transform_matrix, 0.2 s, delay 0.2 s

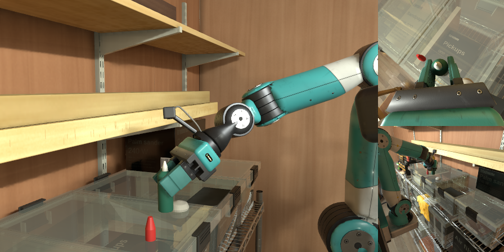R 569 85 232, 57 55 -61, 68 -73 -2, 29. Camera 295 678 413, 35 -93 -11, -93 -36 0
matrix: 0.455 0.685 0.569 0.569 0.409 -0.728 0.550 0.085 0.791 -0.018 -0.612 0.232; gripper: 0.029

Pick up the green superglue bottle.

matrix: 0.381 0.798 0.467 0.547 0.475 -0.602 0.642 0.077 0.793 -0.023 -0.609 0.212; gripper: 0.025
